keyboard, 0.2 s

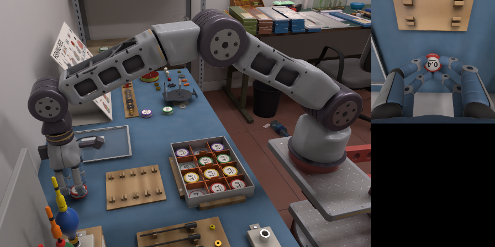R -284 544 552, 0 100 0, 28 0 -96, 22, tips 19 -18 147, 18 20 146, -18 8 145, -18 -9 145. Camera 583, 0 54 84, 100 0 0

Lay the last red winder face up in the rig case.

> r38 x15
